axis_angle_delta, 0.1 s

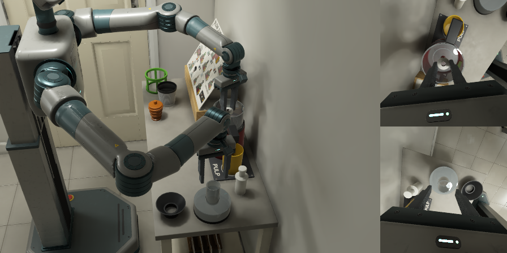R 587 -386 177, 0 0 -100, -99 -13 0, 78. L 707 -64 229, -1 0 -100, -89 -46 0, 39. Base. Camera 353 -1388 1242, 11 77 -63, 99 -14 0

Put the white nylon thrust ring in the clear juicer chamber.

right position: 0.0 0.0 0.0
left position: 0.1 0.0 -1.0; rotation: 0.00 -1.00 0.09 0.3; gripper: 2.9
base: 0.0 0.0 0.0
